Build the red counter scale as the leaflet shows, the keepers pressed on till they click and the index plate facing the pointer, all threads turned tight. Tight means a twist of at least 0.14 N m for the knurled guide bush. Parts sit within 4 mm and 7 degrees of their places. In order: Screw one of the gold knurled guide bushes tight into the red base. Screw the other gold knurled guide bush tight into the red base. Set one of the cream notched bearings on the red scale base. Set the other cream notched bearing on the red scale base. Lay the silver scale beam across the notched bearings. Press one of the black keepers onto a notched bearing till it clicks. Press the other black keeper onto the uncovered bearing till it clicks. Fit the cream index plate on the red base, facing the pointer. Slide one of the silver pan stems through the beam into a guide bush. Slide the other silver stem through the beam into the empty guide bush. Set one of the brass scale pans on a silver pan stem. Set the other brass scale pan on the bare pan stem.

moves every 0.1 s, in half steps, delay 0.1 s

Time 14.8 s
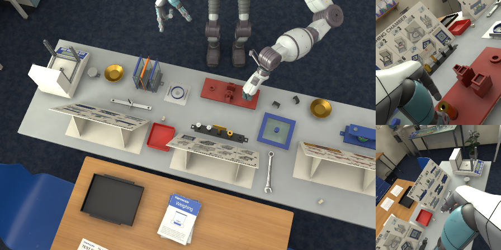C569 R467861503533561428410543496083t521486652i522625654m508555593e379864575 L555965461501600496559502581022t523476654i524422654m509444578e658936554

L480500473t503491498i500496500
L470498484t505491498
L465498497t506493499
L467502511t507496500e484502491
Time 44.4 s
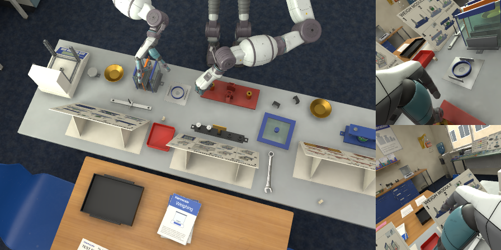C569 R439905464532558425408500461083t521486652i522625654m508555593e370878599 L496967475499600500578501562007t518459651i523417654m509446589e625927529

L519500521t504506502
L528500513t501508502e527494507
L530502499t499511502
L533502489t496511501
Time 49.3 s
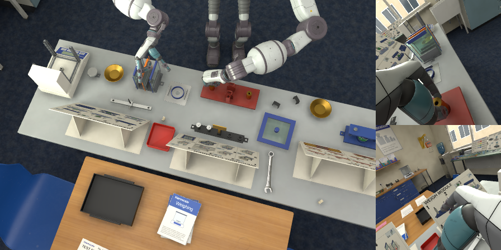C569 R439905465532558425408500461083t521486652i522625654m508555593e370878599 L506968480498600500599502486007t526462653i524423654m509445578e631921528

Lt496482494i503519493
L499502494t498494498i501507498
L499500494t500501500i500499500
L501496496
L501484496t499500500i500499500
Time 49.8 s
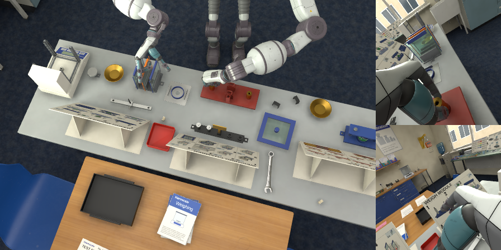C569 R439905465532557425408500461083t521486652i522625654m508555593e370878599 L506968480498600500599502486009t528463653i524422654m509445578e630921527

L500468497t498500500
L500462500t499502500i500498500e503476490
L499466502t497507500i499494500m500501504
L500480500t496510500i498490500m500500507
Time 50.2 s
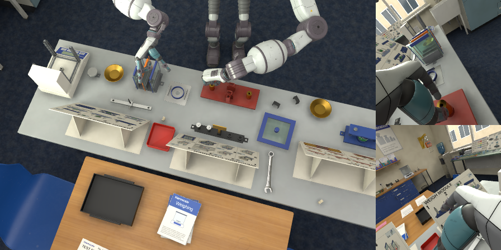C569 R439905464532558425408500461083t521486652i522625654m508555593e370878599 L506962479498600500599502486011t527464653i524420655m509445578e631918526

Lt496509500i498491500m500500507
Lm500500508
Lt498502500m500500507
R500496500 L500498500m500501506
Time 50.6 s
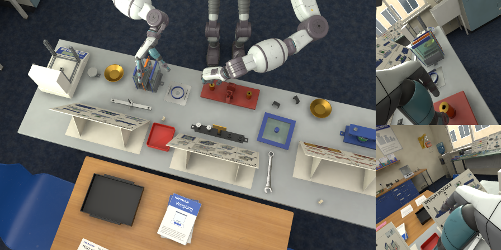C569 R439905464532558425408500461083t521486652i522625654m508555593e370878599 L506960479499600500599501486027t523474653i522410655m509445587e631917526

R500484500 L500482503m500500503
R500472500 L500462507
R500466500 L502446528
R500468500 L502436553
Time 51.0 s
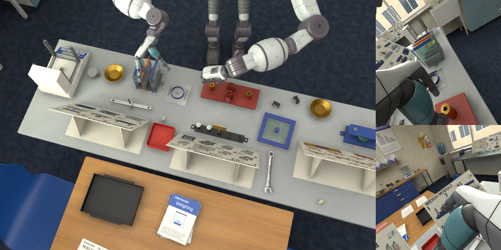C569 R439902464532558425408500461083t521486652i522625654m508555593e370878599 L506956480499600500599501486027t522475653i522409655m509446592e631915525

R502480501 L502430563
L502434563e521470495
R500500500 L501452550
R498500499 L500468532
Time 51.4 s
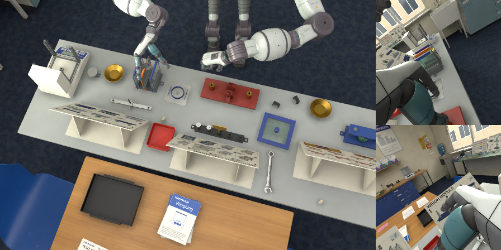C569 R439897465532558425408500461083t521486652i522625654m508555593e370877598 L507941493499600500599501486027t521475653i522409655m509446592e636910525

L500484514
hold
hold
hold
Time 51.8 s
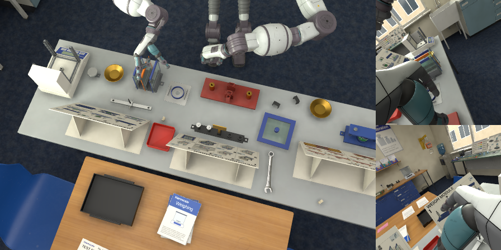C569 R439897464532558425408500461083t521486652i522625654m508555593e370877598 L507937497499600500599501486027t521475653i522409655m509446592e638908525

hold
B502502501
B507505502
B512509503
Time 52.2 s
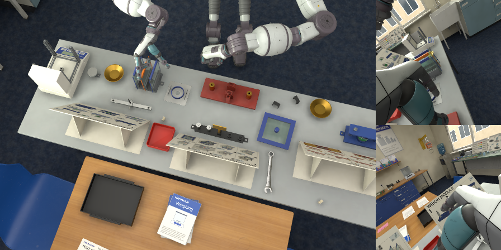C569 R440897464532557425408500461083t521486652i522625654m508555593e370877598 L508937497499600500599501486027t521475653i522409655m509446592e638908524

B516513504
B520517505
B524520506
B528523507
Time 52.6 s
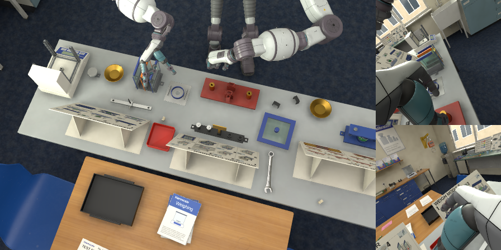C569 R448897455533557425408500460083t521486652i522625654m508555593e376877589 L516937488499600500599501487027t521475653i522409655m509446592e644908519

B532525508
L501502498 B536528509
B539531510
B541533510
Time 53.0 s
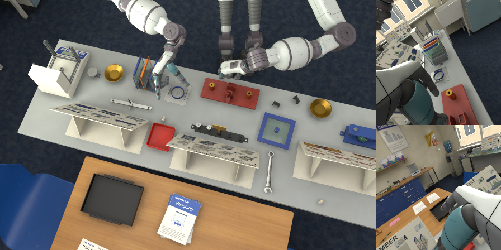C569 R464897438535557426409500458083t521486652i522625654m508555593e388877571 L531937473499600500599501490027t521475653i522409655m509446592e658908507

B543535511
B545537512
B546538512
B547538512
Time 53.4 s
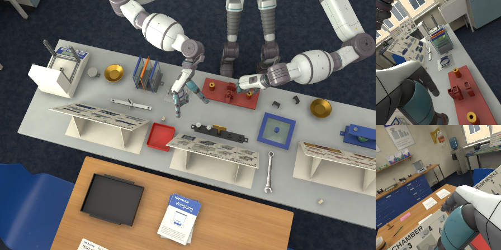C569 R487897415537558427411500455083t521486652i522625654m508555593e405877547 L552937453499600500600501493027t521475653i522409655m509446592e677908492

B548539512
B548539512
B548539512
B547538512
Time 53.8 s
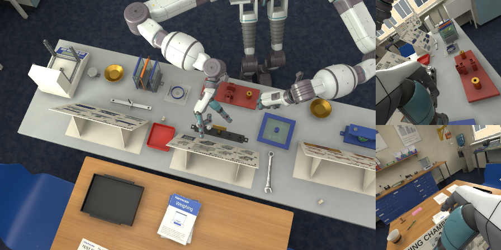C569 R512897392540558429413500451083t521486652i522625654m508555593e425877521 L575937432499600500600501497027t521475653i522409655m509446592e699908476

B546537512
B544536511
B541534511
B539532510
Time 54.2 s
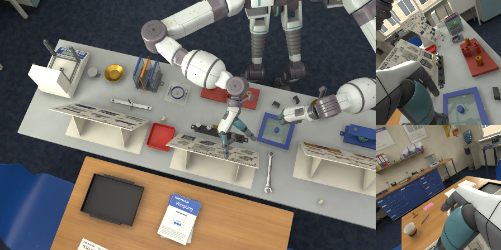C569 R536897371542558430414500448083t521486652i522625654m508555593e446877496 L599937413498600500600502501027t521475653i522409655m509446592e721908461

B536529509
B533526508
B530524508
B526521507
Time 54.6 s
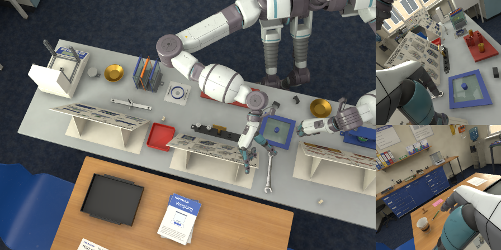C569 R556897355544558431416500446083t521486652i522625654m508555593e463877477 L617937399498600500600502503027t521475653i522409655m509446592e739908450

B522517506
B517514504
B513511503
B508507502
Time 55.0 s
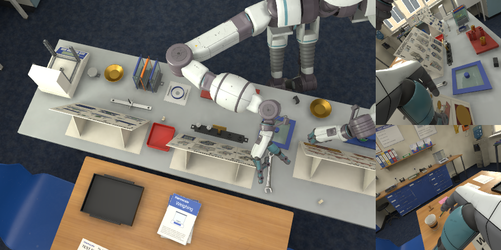C569 R568897346545558432417500445083t521486652i522625654m508555593e473877466 L628937391498600500600502505027t521475653i522409655m509446592e750908444

B504503501
hold
hold
hold
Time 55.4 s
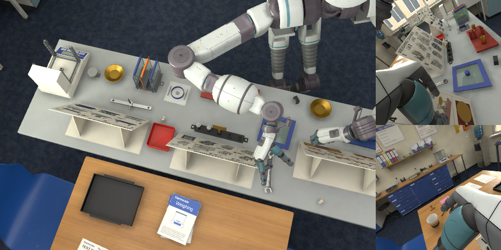C569 R569897345545558432417500444083t521486652i522625654m508555593e476877463 L630937390498600500600502505027t521475653i522409655m509446592e753908442

hold
hold
hold
R502500501501500498500
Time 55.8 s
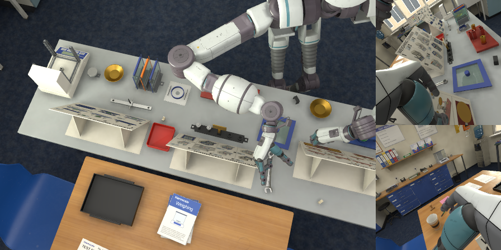C569 R569897345546558432417500444083t521486652i522625654m508555593e476877463 L630937390499600500600501505027t521475653i522409655m509446592e752908442

R504502501502500494500
R510504503503498490500
R517506504505496486500
R520506507507496483500
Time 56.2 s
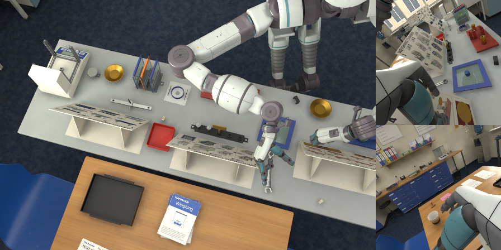C569 R571898345549556434418506444083t521486652i522625654m508555593e476877463 L630937390499600500600501505027t521475653i522409655m509446592e752908442

R526508509509498477500
R530508509510496473500
R535508513510496468500
R538508515514496463500
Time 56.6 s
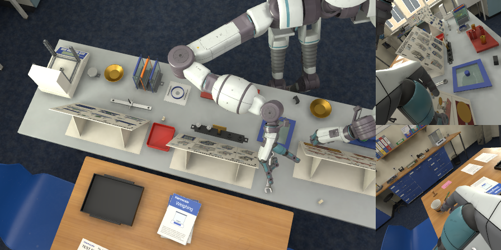C569 R578899347561550438422524443083t521486652i522625654m508555593e476878463 L630937390499600500600501505027t521475653i522409655m509446592e752908442

R543504516516496460500
R544500517519498457500e500496500
R548498522522498452500e498494503
R550492523523498447500
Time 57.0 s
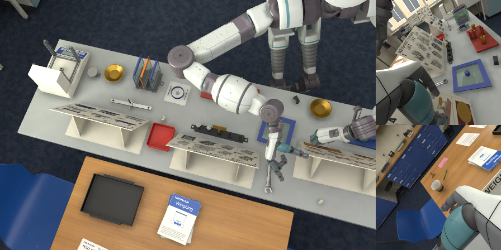C569 R588899351575536445435554447083t521486652i522625654m508555593e476878463 L630937390499600500600501505027t521475653i522409655m509446592e752908442

R550486526525500444500
R550480526530502440500
R550474526532502437500
R546466525535504434500
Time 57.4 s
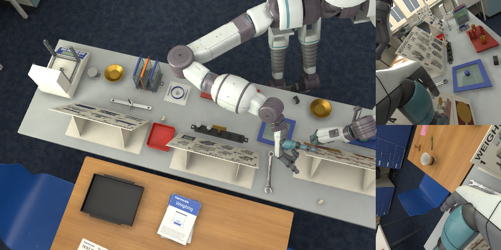C569 R600895357585511448466586462083t521486652i522625654m508555593e475879464 L630937390499600500600501505027t521475653i522409655m509446592e752908442

R543460526539504432500e499496504
R538452522542506431500e497494505
R533446519544506431500e498500503
R528444515547508428500e497504505
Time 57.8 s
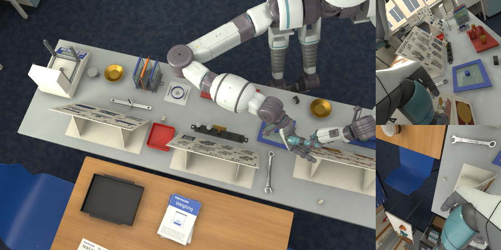C569 R609884362580484443513599491083t521486652i522625654m508555593e475879465 L630937390499600500600501505027t521475653i522409655m509446592e752908442

R520438510551508426500e500502503
R514434505552508424500e497502505
R506432499555510423500
R499432494557510423500
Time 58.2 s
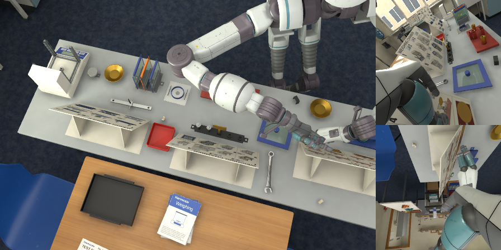C569 R612870363561469427564573523083t521486652i522625654m508555593e475879465 L630937390499600500600501505027t521475653i522409655m509446592e752908442

R494428488558510419500
R486432482560510415500
R477434477562510414500
R474438471562510414500
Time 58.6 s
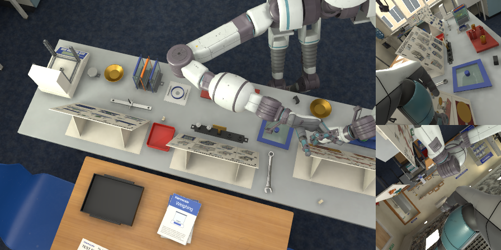C569 R609856359536478410593508536083t521486652i522625654m508555593e475879465 L630937390499600500600501505027t521475653i522409655m509446592e752909442

R467446467561508411500
R461456465562508409500
R455468460562510409500
R452478461558512411500e508512489
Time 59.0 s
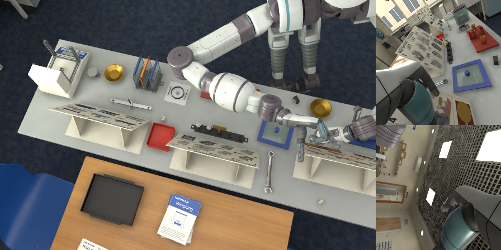C569 R600846351524505403575436515083t521486652i522625654m508555593e475881464 L630937390499600500600501505027t521475653i522409655m509446592e752909442

R450494464557514413500e507510490
R448504466555514416500e506510492
R450516470552516420500e508512489
R451526472549518424500e507510490
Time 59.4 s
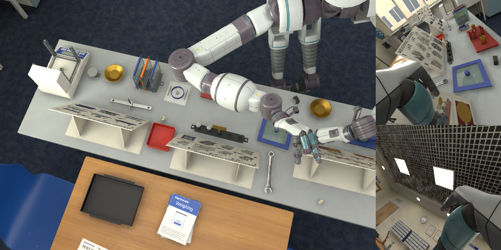C569 R590846344527532409521406473083t521486652i522625654m508555593e477883462 L630937390499600500600501505027t521475653i522409655m509446592e752908442

R455536477546520429500e508510489
R457538484543520433500e507510490
R463544491541522439500e503508492
R466548496539522445500
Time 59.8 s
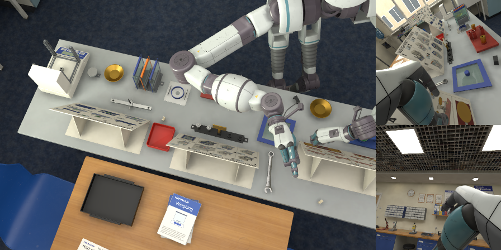C569 R580854340537545419468424443083t521486652i522625654m508555593e478885461 L630937390499600500600501505027t521475653i522409655m509446592e752909442

R470548501538522451500
R473548503536522457500
R477546508532522462500
R480544510529520466500e505502493
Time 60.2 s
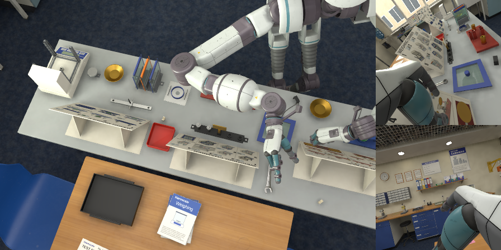C569 R574864340543551426436459435083t521486652i522625654m508555593e479887459 L630937390499600500600501505027t521475653i522409655m509446592e752909442

R484540513525518471500e503500495
R486532512523518475500e502502494
R489530512520516480500
R490524510516512484500
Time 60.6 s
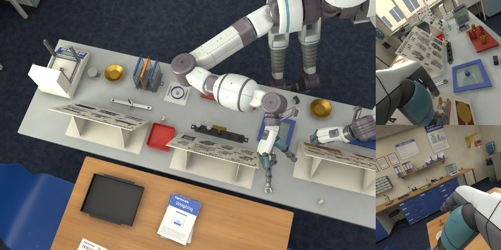C569 R571873343545555430421487440083t521486652i522625654m508555593e479887459 L630937390499600500600501505027t521475653i522409655m509446592e752909442

R493520510514510488500
R494516508510508493500
R499510504508504496500
R499504502
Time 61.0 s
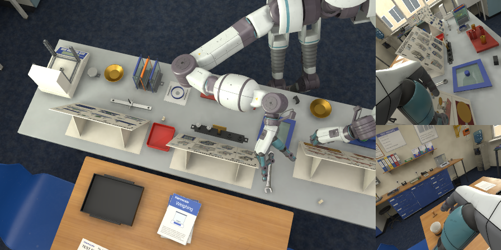C569 R569877345545557431417499444083t521486652i522625654m508555593e480888458 L630937390499600500600501505027t521475653i522409655m509446592e752909442

hold
hold
hold
R507508497502490501500t500503501i499496501
R515520493505478503500t500507501i499493500
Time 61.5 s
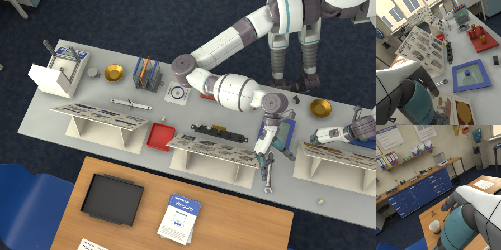C569 R569877345545558432417500444083t521486652i522625654m508555593e480888458 L630937390499600500600501505027t521475653i522409655m509446592e752909442

R522534486509464509500t500510501i500490500
R530542482511452513500t500510500i500491499
R536550481511444513500t500510500i500492500
R538554481510440514500t500510500i500491500e499498502
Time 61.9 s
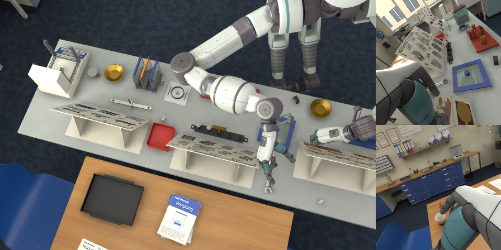C569 R575884343557564449433499426067t522496653i522614655m508555593e478888460 L630937390499600500600501505027t521475653i522409655m509446592e752909442

R541554480508440516500t500511500i500490500e508500486
R544552480506438516500t500511500i500489500e521514471
R546554481504438518500t500511500i500489500e528520461
R547556479502438518500t500511500i501489500
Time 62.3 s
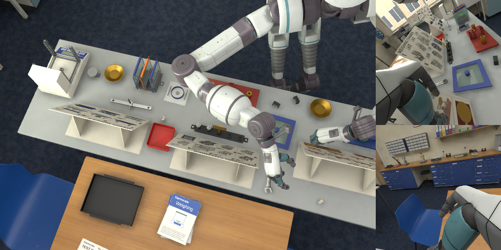C569 R584896340564574481472499404049t522509653i521602655m508555593e481889457 L630937390499600500600501505027t521475653i522409655m509446592e752909442

R548556480499438519500t500511500i501489500
R550554482497438518500t500510500i500495500
R549554483494440518500t500504500i500499500
R549554483493440517500t500504500i501492499m500500499
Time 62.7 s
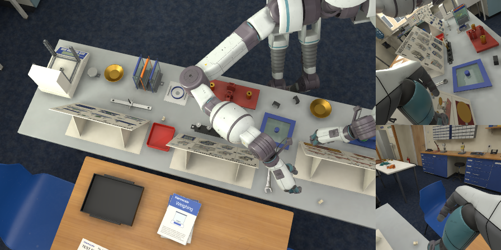C569 R594909337555583508518498402029t522522653i522590655m508555593e490895445 L630937390499600500600501505027t521475653i522409655m509446592e752908442

R550554484490440517500t500499500i500498500m500500501
R552556486488438516500t500502500m500500501
R551554487487438515500t500503500i500499500m500500501e575516440
R548554488486440512500t501512498i502489498m500500497e574510445
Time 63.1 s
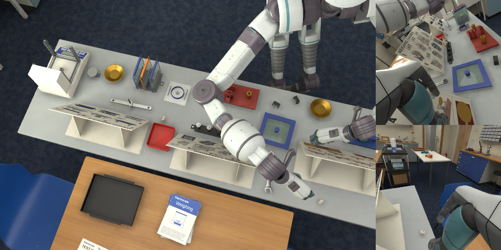C569 R604921334536590523560497420026t521524653i523587655m508554593e505901432 L630937390499600500600501505027t521475653i522409655m509446592e752908442

R548554488485440511500t500502500i500501500m500500499
R550554489483440510500
R550554489481440509500t499496501m500500502
R549556490481440506500m500500501
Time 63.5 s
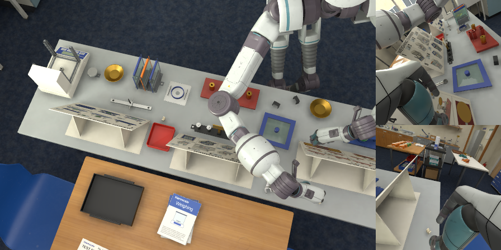C569 R614934332517595524589495455020t522530653i523586654m508554592e522904420 L630937390499600500600501505027t521475653i522409655m509446592e752908442

R546556491482440504500
R546554491482440502500
R546552491481440499500e581500469
R546556491480440498500e579498472
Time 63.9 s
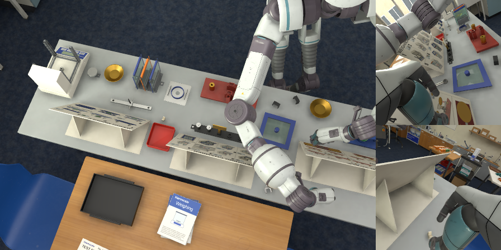C569 R624946329505599515600495500023t521528653i523588655m509554593e540907412 L630937390499600500600501505027t521475653i522409655m509446592e752908442

R540562492482446497500
R535570493486454495500
R519570494492470497500
R507566497496488499500
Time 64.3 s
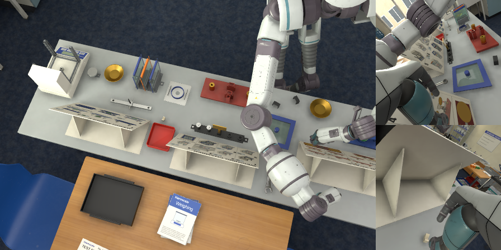C569 R633960327505600504591494540023t521528653i523588655m509554593e557908407 L630937390499600500600501505027t521475653i522409655m509446592e752908442

R500554500
R500542500
R500524500
hold
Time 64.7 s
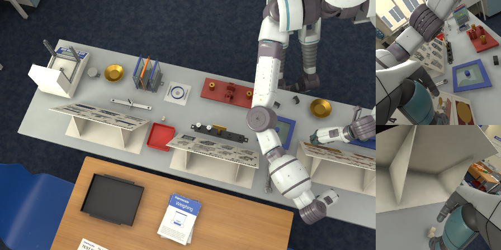C569 R633972327505600503589494545023t521528653i523588655m509554593e562913408 L630937390499600500600501505027t521475653i522409655m509446592e752908442

hold
hold
hold
hold
R507512500t500503500i500497500
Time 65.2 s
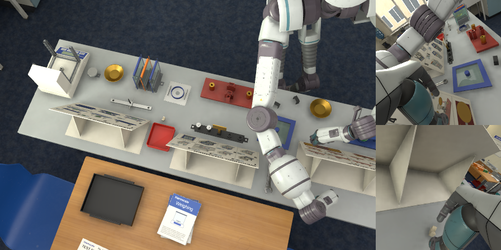C569 R633974327505600502589495545023t521528653i523588655m509554593e562913408 L630937390499600500600501505027t521475653i522409655m509446592e752908442

R512522501t500506499i500495499m500500499
R509528501t500502500i500499500m500500501
R500526500t500502500i500498500m500500501
R499516502t501507499i501493499m500500498
